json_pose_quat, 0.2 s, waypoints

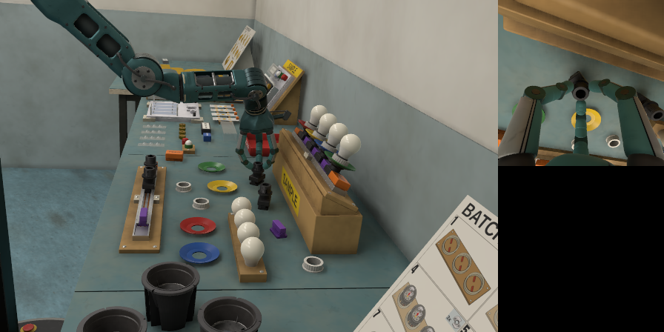R 599 216 861, 11 2 -99, -5 -100 -3, 30, tips 0 -23 153, 20 12 153, -21 12 152. Base. Camera 598 -1069 1318, -2 94 -34, 100 5 7
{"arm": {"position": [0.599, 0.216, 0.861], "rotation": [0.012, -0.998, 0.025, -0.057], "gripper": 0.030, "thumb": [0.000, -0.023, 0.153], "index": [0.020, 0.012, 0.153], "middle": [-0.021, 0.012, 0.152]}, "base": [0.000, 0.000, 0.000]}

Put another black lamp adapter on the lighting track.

{"arm": {"position": [0.599, 0.216, 0.855], "rotation": [0.012, -0.998, 0.025, -0.058], "gripper": 0.024, "thumb": [0.000, -0.020, 0.153], "index": [0.017, 0.010, 0.153], "middle": [-0.019, 0.011, 0.152]}}
